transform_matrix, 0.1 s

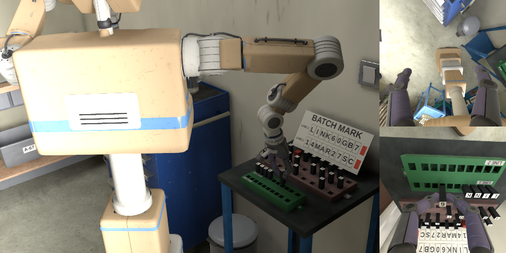R 151 -488 79, 16 -19 -97, 77 64 0, 9, tips 0 -13 146, 0 12 146. L 397 99 388, 0 0 -100, 0 -100 0, 126, tips 0 75 146, 0 -74 147. Base. Camera -1059 -342 859, 89 11 -44, 9 -99 -8
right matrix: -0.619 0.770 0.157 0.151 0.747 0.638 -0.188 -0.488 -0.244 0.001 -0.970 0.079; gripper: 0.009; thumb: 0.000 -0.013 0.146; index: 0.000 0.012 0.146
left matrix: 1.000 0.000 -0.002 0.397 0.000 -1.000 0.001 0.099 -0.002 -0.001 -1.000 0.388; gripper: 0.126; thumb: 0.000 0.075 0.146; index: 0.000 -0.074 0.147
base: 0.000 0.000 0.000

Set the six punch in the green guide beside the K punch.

right matrix: -0.618 0.770 0.160 0.151 0.747 0.638 -0.187 -0.489 -0.246 0.004 -0.969 0.066; gripper: 0.000; thumb: 0.000 -0.002 0.140; index: 0.000 -0.005 0.138
left matrix: 1.000 0.000 -0.003 0.398 0.000 -1.000 0.001 0.099 -0.003 -0.001 -1.000 0.388
base: 0.000 0.000 -0.001
